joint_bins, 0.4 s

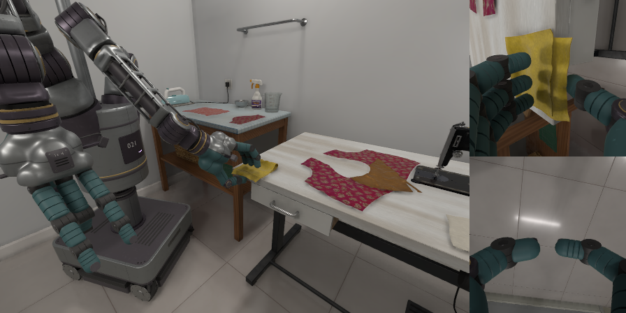R joints 22 24 -19 114 -16 30 -9, 477 -567 181, 0 -1 -100, 96 -28 0, 20, tips 0 -26 208, 37 164 206, 0 23 211, -37 164 206. L joints -64 91 -46 80 -24 40 125, 773 -82 121, 52 58 -63, -30 -57 -76, 48, tips 0 39 231, 37 -37 234, 0 -37 234, -37 -36 234. Torso joints 44. Camera 943 -834 514, -25 88 -39, 96 27 -2

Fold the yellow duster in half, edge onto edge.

128 128 128 128 128 128 128 26 128 128 128 128 128 128 128 128 128 128 128 128 127 128 128 128 128 129 128 46 128 125 128 128 132 128 128 132 128 128 132 128 128
